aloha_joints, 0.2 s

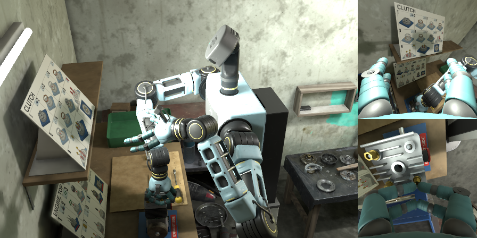R joints 87 -1 -110 96 82 -66 -63, 337 104 207, 3 9 -100, -96 30 0, 1, tips 19 -9 108, 19 8 108, -19 6 108, -19 -6 108. L joints 11 71 41 143 -80 68 -58, 384 205 639, 74 -59 -32, -54 -81 24, 112, tips 19 66 131, 19 -66 131, -19 -66 131, -19 66 131. Torso joints 865. Base. Camera 400 1167 1305, -11 -83 -55, -99 16 -3
[0.193, 1.231, 0.709, 2.501, -1.391, 1.182, -1.005, 1.00, 0.019, 0.066, 0.131, 0.019, -0.066, 0.131, -0.019, -0.066, 0.131, -0.019, 0.066, 0.131, 1.523, -0.014, -1.917, 1.680, 1.434, -1.149, -1.106, 0.01, 0.019, -0.009, 0.108, 0.019, 0.008, 0.108, -0.019, 0.006, 0.108, -0.019, -0.006, 0.108, 0.865, 0.000, 0.000, 0.000]

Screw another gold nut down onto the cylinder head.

[0.191, 1.228, 0.710, 2.505, -1.394, 1.183, -1.004, 1.00, 0.019, 0.066, 0.131, 0.019, -0.066, 0.131, -0.019, -0.066, 0.131, -0.019, 0.066, 0.131, 1.516, -0.012, -1.919, 1.680, 1.382, -1.194, -0.402, 0.00, 0.019, -0.005, 0.105, 0.019, 0.001, 0.104, -0.019, 0.000, 0.104, -0.019, 0.000, 0.104, 0.866, 0.000, 0.000, 0.000]
